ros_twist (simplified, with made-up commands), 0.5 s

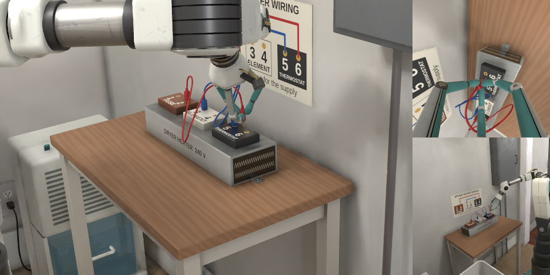R 616 -129 152, 45 36 -82, -86 41 -29, 7, tips 0 -11 199, 6 3 198, -10 7 199. Camera -251 -1286 719, 51 77 -40, 82 -57 -6

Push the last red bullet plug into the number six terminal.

twist: {linear: {x: 0.011, y: 0.000, z: -0.007}, angular: {x: 0.08, y: -0.04, z: -0.01}}
gripper: {position: 0.000}
thumb: {thumb_x: 0.000, thumb_y: 0.000, thumb_z: 0.000}
index: {index_x: 0.004, index_y: 0.003, index_z: 0.002}
middle: {middle_x: -0.003, middle_y: 0.003, middle_z: 0.002}
